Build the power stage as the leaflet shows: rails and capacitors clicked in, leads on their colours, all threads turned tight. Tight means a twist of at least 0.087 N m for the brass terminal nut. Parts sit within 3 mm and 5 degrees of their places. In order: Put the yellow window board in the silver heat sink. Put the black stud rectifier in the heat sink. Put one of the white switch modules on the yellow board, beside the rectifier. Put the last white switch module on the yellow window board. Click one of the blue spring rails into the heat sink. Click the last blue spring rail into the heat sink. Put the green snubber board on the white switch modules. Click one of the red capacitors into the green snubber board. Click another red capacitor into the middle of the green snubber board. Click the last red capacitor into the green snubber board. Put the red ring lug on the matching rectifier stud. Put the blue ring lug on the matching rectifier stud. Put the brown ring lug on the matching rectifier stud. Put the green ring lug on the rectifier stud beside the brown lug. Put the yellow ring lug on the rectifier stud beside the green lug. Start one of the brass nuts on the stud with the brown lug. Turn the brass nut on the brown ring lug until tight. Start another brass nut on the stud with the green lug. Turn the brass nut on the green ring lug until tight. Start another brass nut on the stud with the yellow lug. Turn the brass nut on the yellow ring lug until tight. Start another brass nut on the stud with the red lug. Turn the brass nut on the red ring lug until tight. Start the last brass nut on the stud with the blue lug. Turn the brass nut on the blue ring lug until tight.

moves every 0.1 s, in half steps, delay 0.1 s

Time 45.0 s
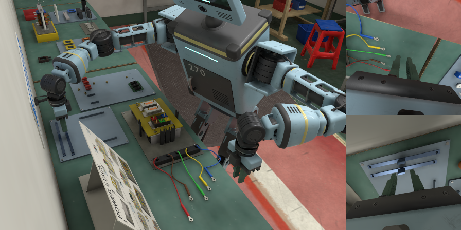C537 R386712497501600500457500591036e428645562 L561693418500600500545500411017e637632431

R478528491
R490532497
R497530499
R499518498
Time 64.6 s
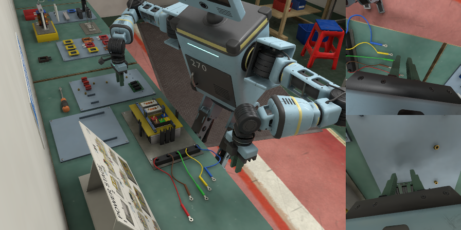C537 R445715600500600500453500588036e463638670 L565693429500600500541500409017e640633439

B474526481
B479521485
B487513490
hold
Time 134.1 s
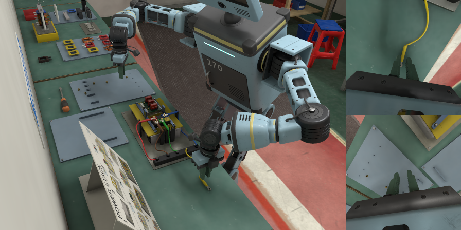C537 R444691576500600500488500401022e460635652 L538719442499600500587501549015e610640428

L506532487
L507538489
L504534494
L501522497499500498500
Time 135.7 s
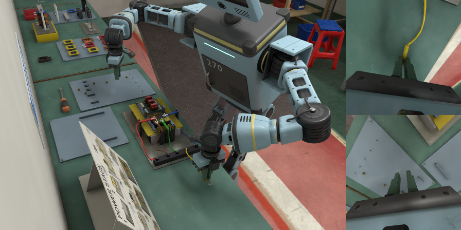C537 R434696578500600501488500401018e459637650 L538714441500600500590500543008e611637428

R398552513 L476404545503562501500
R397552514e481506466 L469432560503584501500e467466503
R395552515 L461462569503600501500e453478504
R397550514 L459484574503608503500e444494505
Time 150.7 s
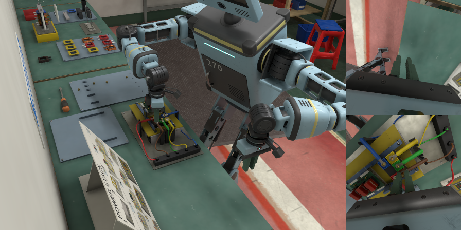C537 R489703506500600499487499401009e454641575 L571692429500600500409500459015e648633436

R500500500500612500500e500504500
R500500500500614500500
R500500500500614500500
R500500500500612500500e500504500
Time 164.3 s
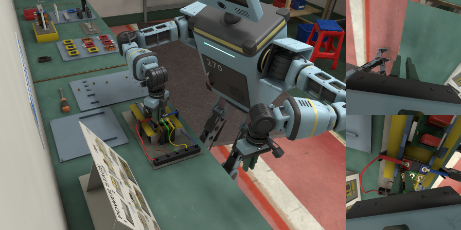C537 R489703506499600499559501581009e454648575 L571693429500600500409500459015e648634436

R500500500500450500510
R500500500500400500505e499488498
R500500500500384500500
R500500500500382500500
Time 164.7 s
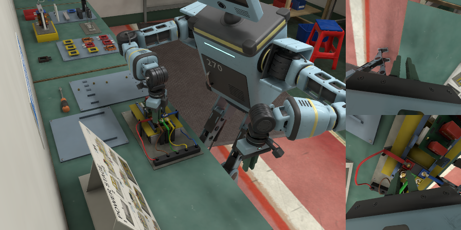C537 R489703506499600499504501600014e454647575 L571693429500600500409500459015e648633436

R500502500500380500500e499488498
R500500500500382500500
R500498500501382502500
R500500500501384502500
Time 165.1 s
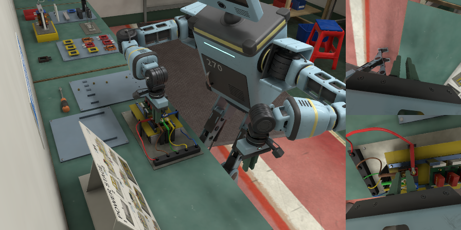C537 R489703506499600499424500565014e454645575 L571693429500600500409500459015e648633436

R500500500500384500500e499488498
R500500500500386500500
R500500500500388500500
R500500500501386502500
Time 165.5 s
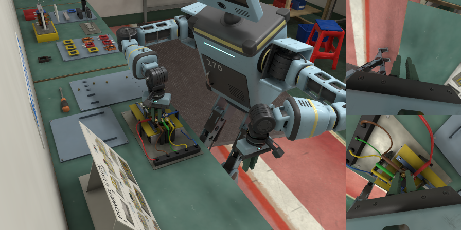C537 R489703506500600499401500485014e454643575 L571693429500600500409500459015e648634436

R500500500501388502500e499488498
R500500500500388500500
R500500500500388500500
R500500500500388500500e500492500
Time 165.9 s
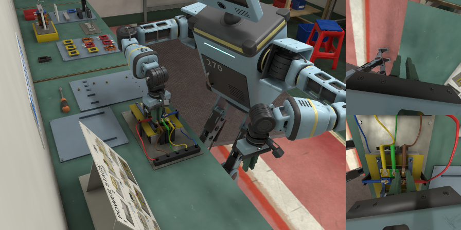C537 R489704506500600499446499416014e454642575 L571693429500600500409500459015e648634436

R500500500501388502500
R500500500501386502500
R500500500500386500500
R500500500500388500500e500492500
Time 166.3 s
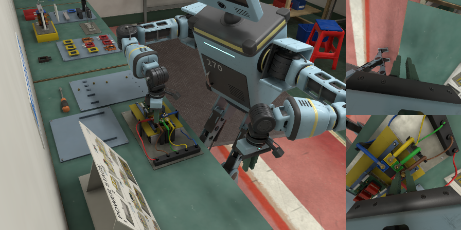C537 R489704506499600499518499402014e454641574 L571693429500600500409500459015e648634436

R498500501500388500500
R500500500500386500500
R500500500500388500500e500494500
R500500500500388500500
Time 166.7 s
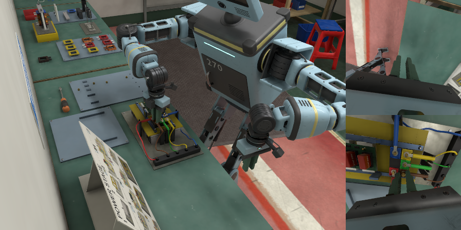C537 R489704506500600499586500449014e454639574 L571693429500600500409500459015e648633436

R500500500500402500500
R500500500500444500500
hold
R500500500500498500500
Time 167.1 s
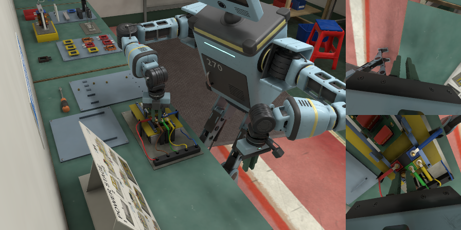C537 R489703506500600499600500503014e454639574 L571693429500600500409500459015e648633436

hold
R500500500500514500486
R500500500500556500500e499496498
R500500500500596500500
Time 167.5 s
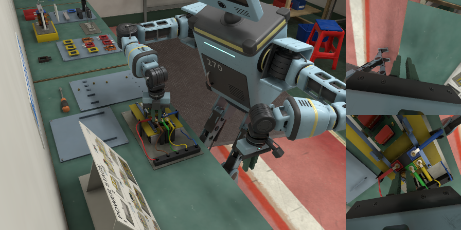C537 R489703506500600499600500493010e454639574 L571693429500600500409500459015e648634436

R500500500500612500500
R500500500500618500500e502504499
R500500500500618500500
R500500500500618500500
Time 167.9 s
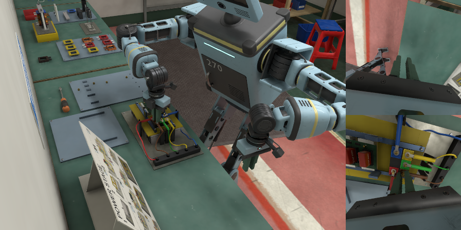C537 R489703506499600499553500415009e454640574 L571692429500600500409500459015e648633436

R500500500500620500500e500504500
R500500500500616500500
R500500500499618498500
R500500500499620498500e499504503
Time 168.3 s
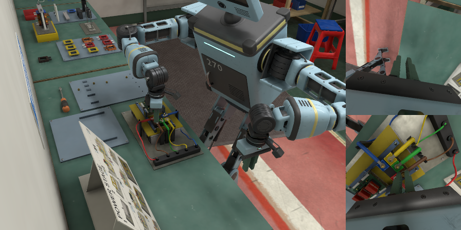C537 R489703506499600500477499403009e454642575 L571693429500600500409500459015e648633436

R500500500500618500500
R502500499500618500500
R502500499500618500500e500506500
R500500500500618500500
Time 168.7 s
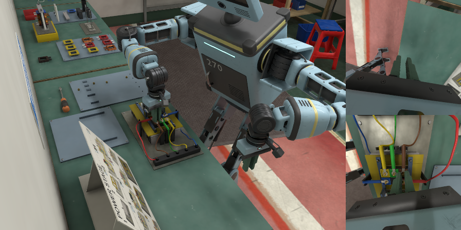C537 R489704506499600499410499457009e454643575 L571693429500600500409500459015e648634436

R500500500500618500500
R500500500500618500500e499504503
R500500500499618498500
R500500500499614498500
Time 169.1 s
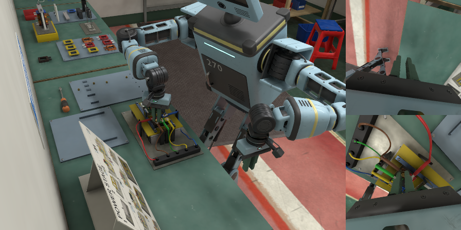C537 R489704506499600500410500543009e454644575 L571693429500600500409500459015e648634436

R500500500500602500500e501506502
R500500500500580500500
R500500500500544500500
hold
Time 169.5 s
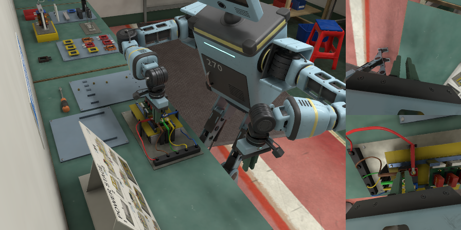C537 R489704506500600500456500590009e454645575 L571692429500600500409500459015e648633436

hold
R500500500500500500510
R500500500500500500505
hold
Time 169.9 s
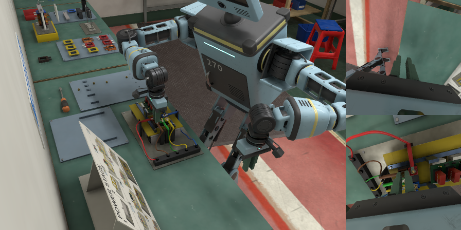C537 R489704506500600500458500591018e454645575 L571693429500600500409500459015e648633436

R500488500
R499468503
R491448512498492501500
R480438528500480500500
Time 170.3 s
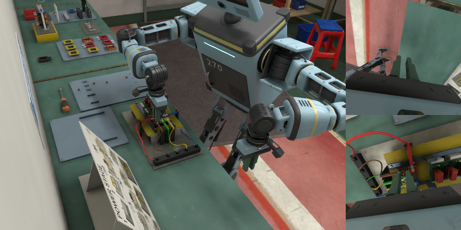C537 R488697507499600499456501590014e453642576 L571693429500600500409500459015e648633436

R462452554500464500500e479468559
R446484579500446500500e473484591
R436510593502436499500e475500609
R432522599502430499500
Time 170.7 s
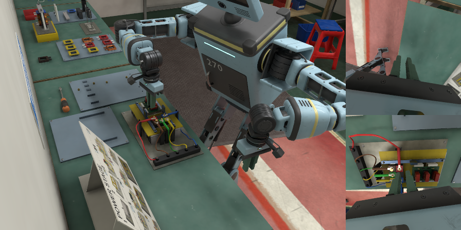C537 R479692520499600499431501572014e448639595 L571693429500600500409500459015e648634436

R430526600500430500500
R430528602500428500500
R430528602503428501500
R432528599503430501500e520498610
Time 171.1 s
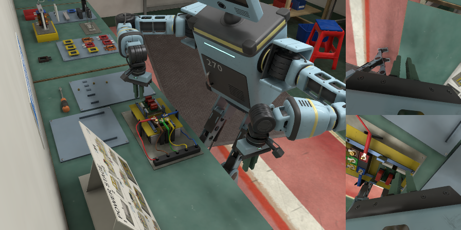C537 R464697543500600499404500526014e449641622 L571693429500600500409500459015e648634436

R432528599500430500500e528494607
R430526600500428500500e534496600
R430528602502428499500e538498593
R430528602500428500500
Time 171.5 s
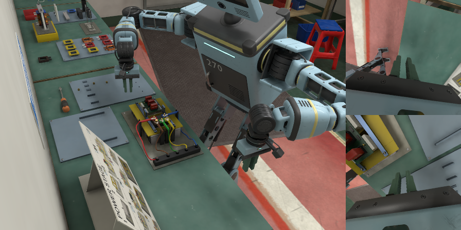C537 R447704567500600499405500468014e456640644 L571692429500600500409500459015e648634436

R429528602501426502500
R430526600501428502500
R430528600500428500500
R429528602500426500500
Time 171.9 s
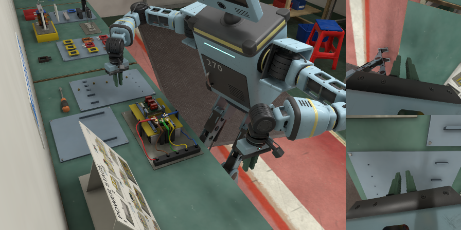C537 R433710587500600500431500428014e465640658 L571693429500600500409500459015e648634436

R433526598501430502500
R434524594501432502500
R447520577500444500500
R465514551502462499500
